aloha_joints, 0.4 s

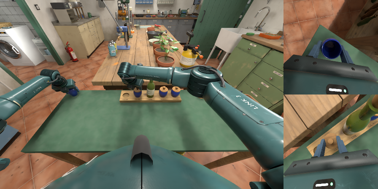R joints 84 -2 -95 66 -124 86 96, 580 29 896, 46 -21 -86, -41 -91 0, 36. L joints 58 52 -57 59 -119 63 25, 612 501 834, 40 14 -90, 34 -94 1, 58. Torso joints 369. Base. Head 0 45. Camera 111 0 1300, 71 0 -71, 0 -100 0
[1.020, 0.913, -0.995, 1.034, -2.085, 1.099, 0.436, 0.52, 1.468, -0.034, -1.653, 1.156, -2.163, 1.496, 1.669, 0.32, 0.369, 0.000, 0.000, 0.000, 0.000, 0.785]

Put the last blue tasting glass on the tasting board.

[1.026, 0.918, -0.995, 1.044, -2.086, 1.110, 0.438, 0.50, 1.477, -0.035, -1.647, 1.164, -2.157, 1.508, 1.671, 0.32, 0.369, 0.000, 0.000, 0.000, 0.002, 0.783]
